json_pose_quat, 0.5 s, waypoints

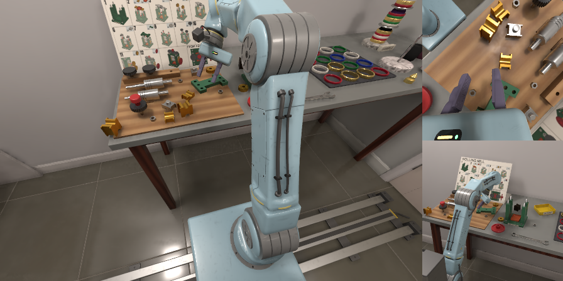R 516 71 99, -37 47 -80, 55 81 22, 41. Base. Camera 13 166 376, 61 -16 -78, -25 -97 0
{"arm": {"position": [0.516, 0.071, 0.099], "rotation": [0.253, -0.247, -0.916, -0.190], "gripper": 0.041}, "base": [0.000, 0.000, 0.000]}

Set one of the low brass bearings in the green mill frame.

{"arm": {"position": [0.552, 0.121, 0.063], "rotation": [0.349, -0.382, -0.841, -0.159]}}
